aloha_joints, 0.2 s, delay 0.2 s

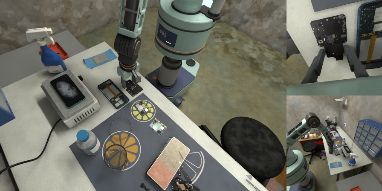R joints -7 52 7 106 -15 23 -65, 539 118 0, 0 0 -100, 100 2 0, 47. Torso joints 128. Camera 805 465 579, -40 -37 -84, -74 66 7
[-0.130, 0.910, 0.127, 1.846, -0.264, 0.403, -1.140, 0.59, 0.128]

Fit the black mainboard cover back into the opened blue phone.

[-0.130, 0.911, 0.128, 1.846, -0.266, 0.402, -1.142, 0.50, 0.128]
